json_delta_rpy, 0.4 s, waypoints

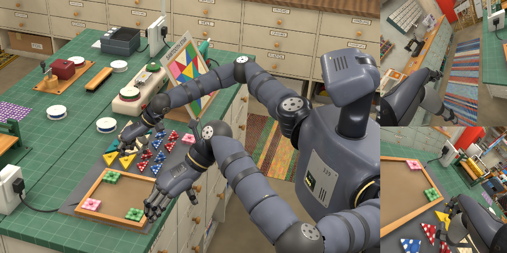R 491 -558 924, 1 0 -100, 98 -20 1, 12, tips 18 28 106, 18 66 108, 7 43 74, -10 40 66, -22 39 59. L 537 -7 1171, 0 0 -100, -100 0 0, 96, tips 15 12 123, 21 -106 124, 4 -106 125, -13 -107 122, -28 -104 102. Camera 851 926 2064, -30 -78 -56, -94 35 1

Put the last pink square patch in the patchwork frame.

{"right": {"position": {"x": -142.6, "y": -54.5, "z": -0.4}, "rotation": {"roll": 0.1, "pitch": 0.4, "yaw": -4.1}, "thumb": {"thumb_x": -0.1, "thumb_y": -0.1, "thumb_z": 0.0}, "index": {"index_x": 0.0, "index_y": 0.1, "index_z": 0.0}, "middle": {"middle_x": 0.0, "middle_y": 0.0, "middle_z": 0.1}, "ring": {"ring_x": 0.0, "ring_y": -0.2, "ring_z": 0.5}, "little": {"little_x": 0.2, "little_y": 0.0, "little_z": 0.1}}, "left": {"position": {"x": -0.1, "y": 0.6, "z": 0.1}, "rotation": {"roll": 0.0, "pitch": -0.1, "yaw": 0.1}}}
